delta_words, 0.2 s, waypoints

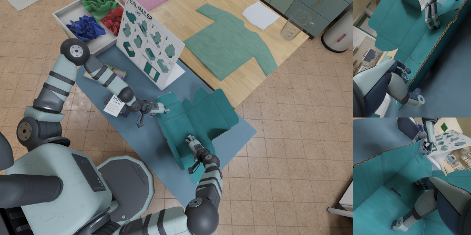R 128 946 158, -8 100 -2, -37 -1 93, 81, tips 13 -17 99, 17 93 101, 1 99 98, -11 99 97. L -35 927 342, 8 100 3, -96 9 -25, 29, tips 12 -11 91, 13 -68 91, 5 -36 62, -9 -34 56. Base. Camera 1814, 5 94 33, 100 -6 0

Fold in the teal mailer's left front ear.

R left 3 down 18 near 6 tipnear 2 tipleft 1t500510503i500496501m503494504r500500500 L right 23 up 1 away 11 cw 1 close 1t500500499i500500500m500500501r500500500 B500500500
